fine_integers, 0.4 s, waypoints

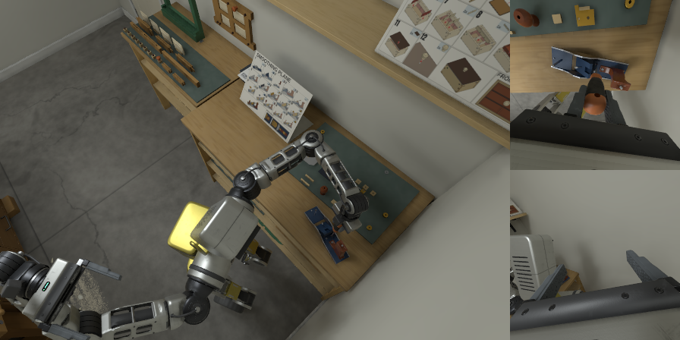R -39 -273 682, 97 6 -24, 8 -99 7, 110. L 418 243 187, -8 -8 -99, 73 -68 -1, 31. Base. Camera 314 -164 1321, -23 41 -88, 93 37 -7
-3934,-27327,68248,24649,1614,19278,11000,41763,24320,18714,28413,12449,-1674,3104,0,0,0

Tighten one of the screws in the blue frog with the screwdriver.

-3879,-27282,68277,24650,1618,19266,11000,41752,24346,18409,31490,-1747,-1789,45,1,-1,-3
